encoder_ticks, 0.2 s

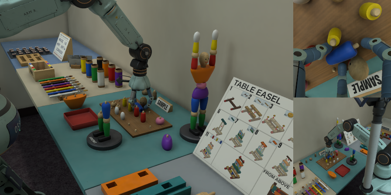R joints -21 57 76 -4 41 -19, 541 215 32, -1 0 -100, 74 67 -1, 53, tips 0 -29 147, 40 23 149, -25 15 147. Torso joints 287. Base. Camera 318 -963 593, 20 90 -40, 98 -20 2
1814,2702,2909,2005,2514,1836,53,0,-29,147,40,23,149,-25,15,147,287,0,0,2048

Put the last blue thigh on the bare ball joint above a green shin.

1814,2702,2909,2005,2514,1836,51,0,-28,147,36,21,149,-25,15,147,287,0,0,2048
